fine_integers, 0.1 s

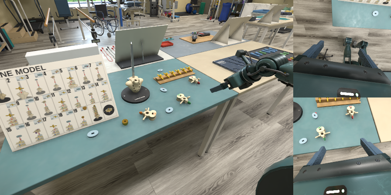R 511 -524 149, 66 0 -75, 20 -96 17, 110. L 361 299 345, 0 0 -100, 0 -100 0, 110. Base. Head -18 38. Camera 111 -27 491, 75 -24 -62, -31 -95 0
51117,-52442,14889,28281,3817,10722,11000,36104,29855,34549,31414,7,-2,11000,0,0,0,-3158,6628

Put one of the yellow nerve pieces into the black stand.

51939,-52092,13063,28754,1799,11448,11000,36103,29853,34546,31417,6,-3,11000,0,0,0,-3158,6628
